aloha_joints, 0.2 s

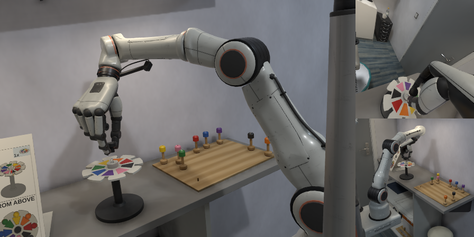R joints -21 23 65 -9 125 -145, 513 303 202, 0 -2 -100, -59 81 -2, 9, tips 22 45 176, 23 85 178, 10 64 89, -14 61 80, -31 59 72. Torso joints 375. Base. Camera -257 548 469, 82 -51 -26, -55 -83 -10
[-0.368, 0.406, 1.136, -0.148, 2.179, -2.526, 0.06, 0.022, 0.045, 0.176, 0.023, 0.085, 0.178, 0.010, 0.064, 0.089, -0.014, 0.061, 0.080, -0.031, 0.059, 0.072, 0.375, 0.000, 0.000, 0.000]

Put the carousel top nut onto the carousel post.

[-0.368, 0.409, 1.138, -0.140, 2.176, -2.531, 0.00, 0.023, 0.056, 0.173, 0.024, 0.076, 0.175, 0.009, 0.064, 0.089, -0.014, 0.062, 0.079, -0.030, 0.059, 0.073, 0.375, 0.000, 0.000, 0.000]
